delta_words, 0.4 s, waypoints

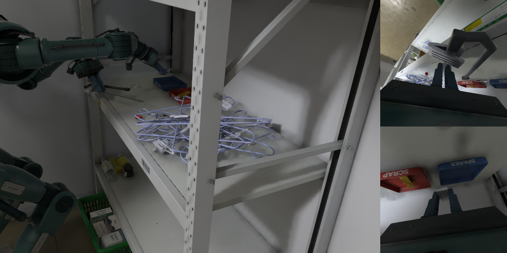R -107 406 1451, 60 68 42, -57 0 82, 23. L -346 453 1303, 54 79 -30, 48 0 88, 7. Base. Camera 507, 2 42 91, 100 -5 0

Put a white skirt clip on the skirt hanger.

R left 11 up 4 near 150 tipnear 4 ccw 13 tipleft 4 close 23 L right 0 tipaway 0 close 7 B500500500
